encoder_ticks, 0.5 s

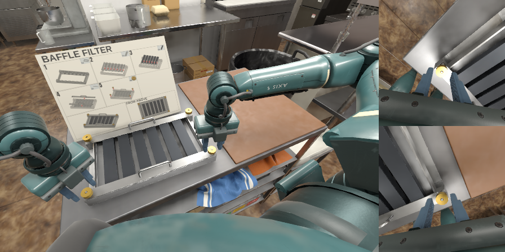R joints 93 68 -106 130 -98 79 80, 339 -261 69, 0 0 -100, -32 -95 0, 36. L joints 92 34 -103 114 -93 78 -72, 390 101 74, -1 -1 -100, 47 -88 0, 36. Torso joints 411. Base. Head -30 46. Camera 99 -40 490, 60 -35 -72, -50 -87 0
3101,2827,843,3522,932,2947,2963,36,3098,2438,877,3340,995,2939,1224,36,411,0,0,2048,1706,2572

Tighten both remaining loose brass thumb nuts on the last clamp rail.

3142,2791,839,3444,980,2954,2528,36,3115,2419,887,3279,1025,2948,1550,36,411,0,0,2048,1706,2572
